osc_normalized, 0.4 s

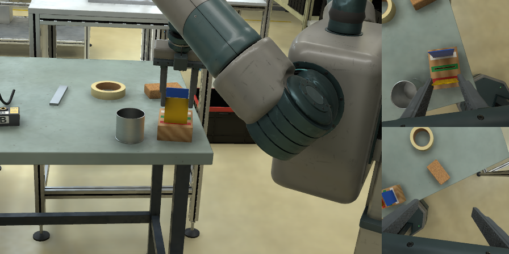R 549 -470 261, 0 0 -100, 0 -100 0, 128. L 461 -165 103, 12 -24 -96, -89 -45 0, 59. Camera -125 1067 634, 37 -84 -40, -90 -43 8

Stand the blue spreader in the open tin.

[0.000, 0.000, 0.000, 0.000, 0.000, 0.000, -1.00, 0.000, -0.002, 0.008, 0.000, 0.000, 0.000, -0.25]
